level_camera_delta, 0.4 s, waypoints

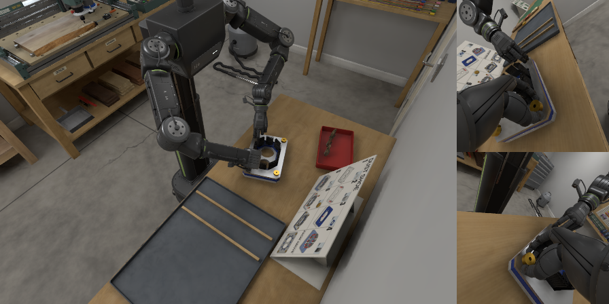R 33 969 706, 0 100 0, 3 0 100, 20, tips 13 21 105, 20 53 106, 5 54 106, -8 34 55, -18 33 50. L 87 970 891, 0 100 0, 11 0 99, 20, tips 13 -24 104, 21 -55 105, 5 -57 105, -8 -34 55, -18 -33 50. Base. Camera 1873, -4 78 63, 100 5 0

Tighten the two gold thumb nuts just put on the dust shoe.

R500500500500555500482t502514497i499496498m500494497r500500497l500500498 L499500501501550500482t501486496i498507498m500508498r500500498l501500498 B500500500
